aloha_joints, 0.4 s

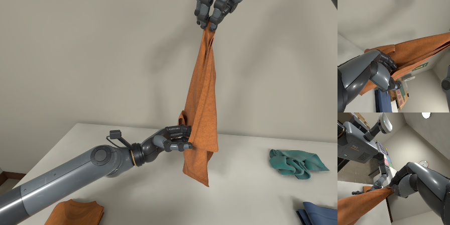R joints 109 54 -52 49 157 -115 -72, 519 -125 1442, -3 42 -91, -66 67 33, 0, tips 14 48 119, 24 51 123, 6 59 125, -13 51 121. L joints 37 52 -44 123 127 -12 44, 474 -87 1166, -37 -90 23, -91 41 12, 41, tips 17 -18 124, 26 -76 125, 6 -75 125, -15 -74 121. Torso joints 698. Base. Head -4 33. Camera 139 -6 1474, 84 -6 -54, -7 -100 0
[0.653, 0.906, -0.761, 2.148, 2.209, -0.205, 0.769, 0.43, 0.017, -0.018, 0.124, 0.026, -0.076, 0.125, 0.006, -0.075, 0.125, -0.015, -0.074, 0.121, 1.897, 0.939, -0.906, 0.852, 2.746, -2.010, -1.263, 0.00, 0.014, 0.048, 0.119, 0.024, 0.051, 0.123, 0.006, 0.059, 0.125, -0.013, 0.051, 0.121, 0.698, 0.000, 0.000, 0.000, -0.071, 0.575]

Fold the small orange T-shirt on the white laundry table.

[0.769, 0.914, -0.883, 2.162, 2.190, -0.093, 0.819, 0.39, 0.017, -0.019, 0.124, 0.026, -0.073, 0.125, 0.006, -0.073, 0.125, -0.015, -0.074, 0.121, 1.898, 0.939, -0.906, 0.851, 2.746, -2.010, -1.263, 0.00, 0.021, 0.069, 0.108, 0.023, 0.038, 0.116, 0.006, 0.047, 0.119, -0.013, 0.051, 0.121, 0.698, 0.000, 0.000, 0.000, -0.071, 0.572]
